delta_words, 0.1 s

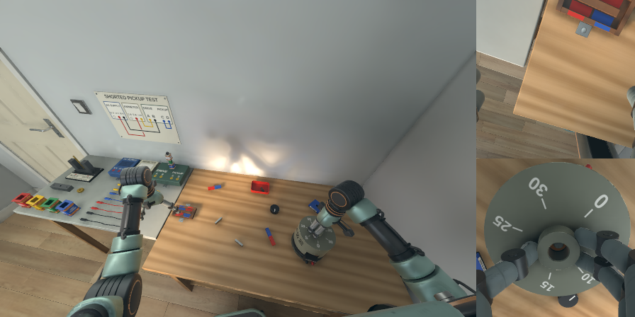R 321 634 280, -1 100 -1, -87 -1 -50, 29, tips 0 -22 145, 12 24 146, -12 23 146. L -337 633 349, 0 100 0, 99 0 14, 126, tips 0 75 145, 12 -74 147, -12 -74 147. Base. Camera 791, 0 67 74, 100 0 0

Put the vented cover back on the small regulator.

R left 1 down 15 tipaway 0 close 15t500530486i500475491m500476491 L right 0 tipaway 0 B500500500
